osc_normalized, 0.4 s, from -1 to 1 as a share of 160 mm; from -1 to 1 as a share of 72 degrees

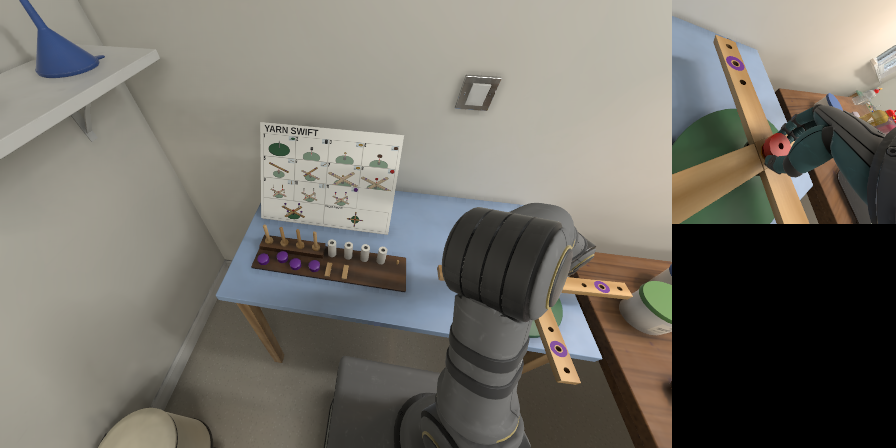R 414 -245 115, 0 2 -100, 55 -84 -2, 27, tips 14 20 104, 18 60 105, 3 59 105. Base. Camera 16 171 683, 64 11 -76, 17 -99 0

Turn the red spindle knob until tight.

[0.005, 0.003, 0.014, -0.002, -0.003, -0.608, 0.70, 0.000, 0.000, 0.000, 0.000, 0.000, 0.000, 0.000, 0.000, 0.000, 0.000, 0.000, 0.000]
